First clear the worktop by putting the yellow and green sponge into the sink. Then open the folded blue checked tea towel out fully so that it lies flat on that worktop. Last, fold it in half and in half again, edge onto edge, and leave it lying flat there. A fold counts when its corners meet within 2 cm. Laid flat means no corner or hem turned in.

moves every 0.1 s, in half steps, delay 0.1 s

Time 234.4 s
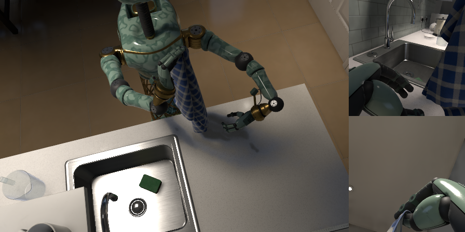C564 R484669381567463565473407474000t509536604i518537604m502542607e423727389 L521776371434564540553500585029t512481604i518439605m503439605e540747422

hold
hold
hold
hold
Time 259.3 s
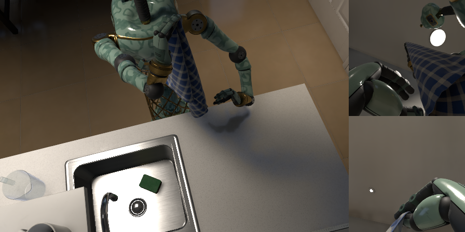C564 R483647390555479581488402483000t509536604i518537604m502542607e434701396 L512768390411482457484598492022t513478605i518443605m504444605e536761440

hold
L494496502
hold
L494496502
hold
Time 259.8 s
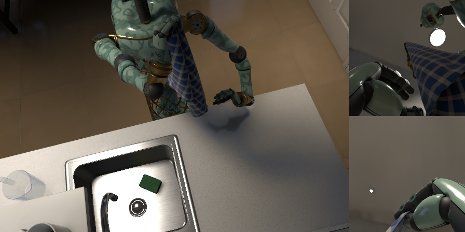C564 R483647390555479581488402483000t509536604i518537604m502542607e434701396 L512768390411482457484598492022t513478605i518443605m504444605e537761440

hold
hold
hold
hold
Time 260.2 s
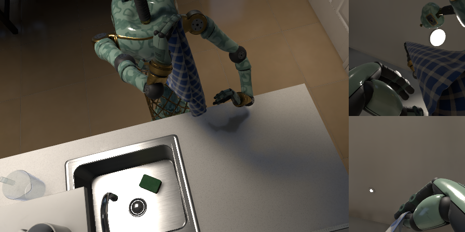C564 R483647390555479581488402483000t509536604i518537604m502542607e434701396 L512768390411482457484598492022t513478605i518443605m504444605e537761440

hold
hold
hold
hold
L490496503496496507500t500505500i500495500m500495500
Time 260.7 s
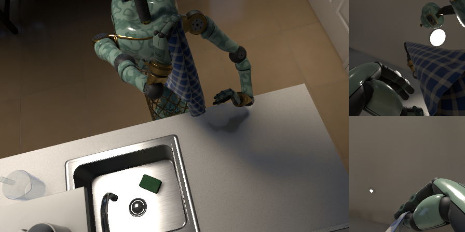C564 R483647390555479581488402483000t509536604i518537604m502542607e434701396 L512768390411482457484598492022t513478605i518443605m504444605e537761440

L484496502491490515500t500510500i500490500m500490500
L476496502490488517500
L471496499490490517500i500495500
L468498498493492512500
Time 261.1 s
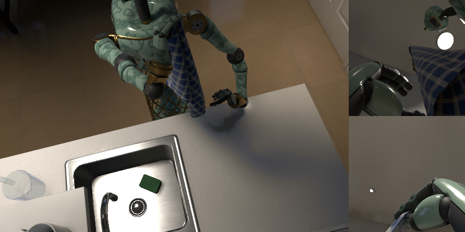C564 R483647390555479581488402483000t509536604i518537604m502542607e434701396 L509768389417470453475596485039t513486605i518434605m504435605e534764441

L466498497496494509500e478518495
Re504504499 L468494496497498505500e483512498
L468490498
L477486500
